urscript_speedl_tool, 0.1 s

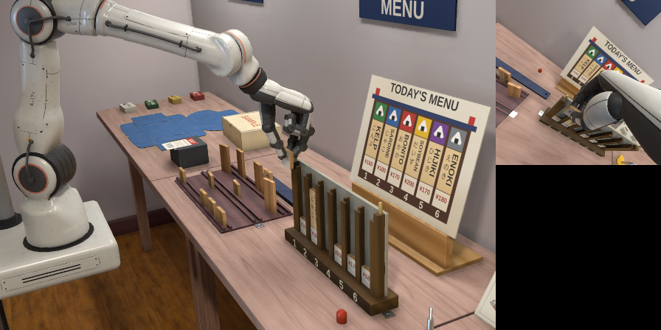R 57 471 1316, 1 100 2, 91 -2 42, 5, tips 21 54 177, 34 81 178, 9 80 178, -14 60 79, -31 60 72. Base. Camera 732, -3 36 93, 100 8 0

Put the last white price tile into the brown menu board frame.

speedl(in_tool([-0.220, 0.048, 0.003, 0.01, -0.01, -0.04]), a=5)
rq_move(255)
set_thumb([0.000, 0.000, 0.000])
set_index([0.000, 0.000, 0.000])
set_middle([0.000, 0.000, 0.000])
set_ring([0.000, 0.000, 0.000])
set_little([0.000, 0.000, 0.000])
set_base([0.000, 0.000, 0.00])
